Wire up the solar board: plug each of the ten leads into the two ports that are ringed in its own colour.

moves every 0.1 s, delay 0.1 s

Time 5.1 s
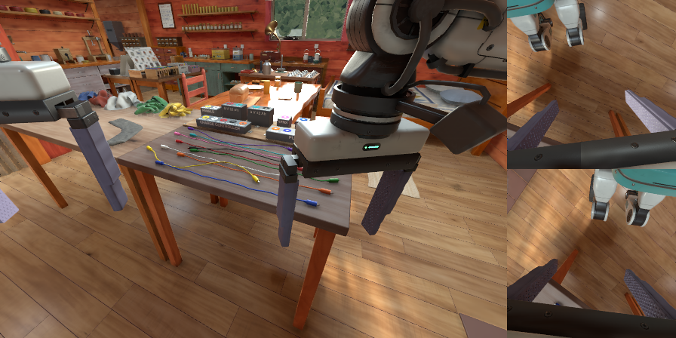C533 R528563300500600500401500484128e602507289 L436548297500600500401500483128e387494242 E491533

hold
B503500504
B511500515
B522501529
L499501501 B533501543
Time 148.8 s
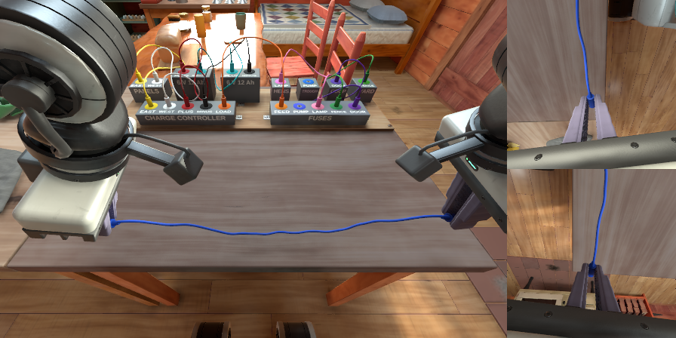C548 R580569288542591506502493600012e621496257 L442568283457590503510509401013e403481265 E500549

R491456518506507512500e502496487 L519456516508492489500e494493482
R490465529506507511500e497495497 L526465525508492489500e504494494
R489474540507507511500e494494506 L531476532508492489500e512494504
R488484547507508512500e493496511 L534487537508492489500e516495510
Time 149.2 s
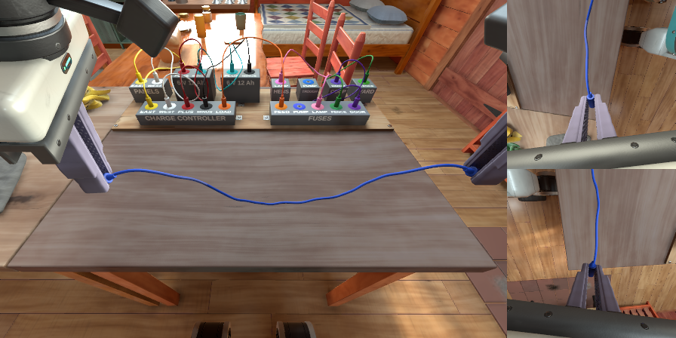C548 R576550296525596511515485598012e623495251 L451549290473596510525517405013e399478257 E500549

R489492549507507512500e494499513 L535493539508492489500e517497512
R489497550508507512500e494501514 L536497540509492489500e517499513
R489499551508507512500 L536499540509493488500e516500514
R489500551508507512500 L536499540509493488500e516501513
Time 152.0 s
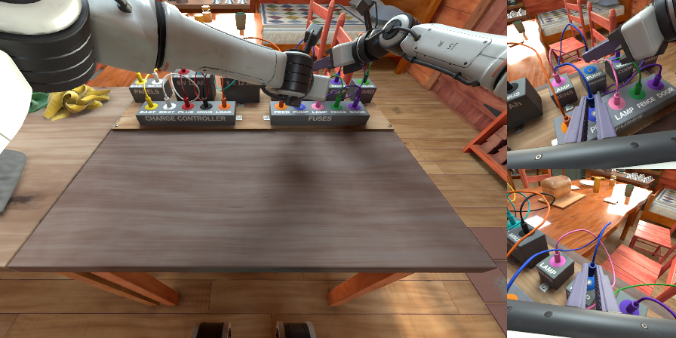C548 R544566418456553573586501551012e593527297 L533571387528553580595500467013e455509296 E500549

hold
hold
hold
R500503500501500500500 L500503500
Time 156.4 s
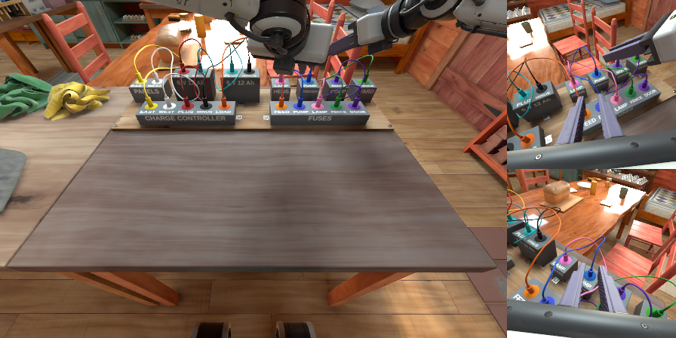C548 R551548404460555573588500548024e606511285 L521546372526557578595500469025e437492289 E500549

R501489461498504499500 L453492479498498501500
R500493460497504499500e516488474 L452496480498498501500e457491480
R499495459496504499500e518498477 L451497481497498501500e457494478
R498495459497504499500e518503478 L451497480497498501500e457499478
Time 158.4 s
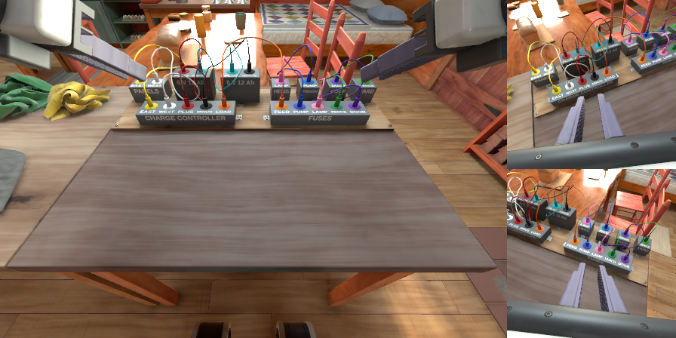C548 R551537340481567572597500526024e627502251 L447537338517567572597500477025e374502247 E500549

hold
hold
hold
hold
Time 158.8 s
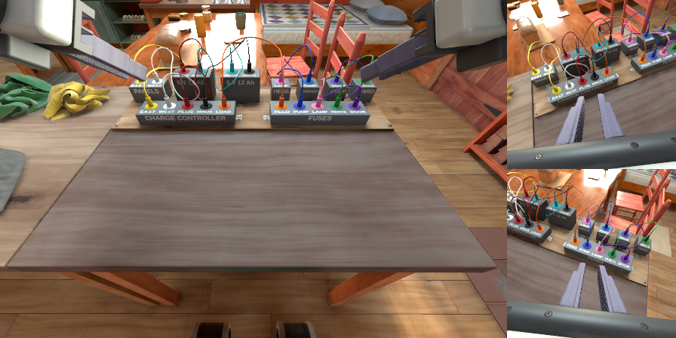C548 R551537340481567572596500526024e627502251 L447537338517567572597500477025e374502247 E500549

done
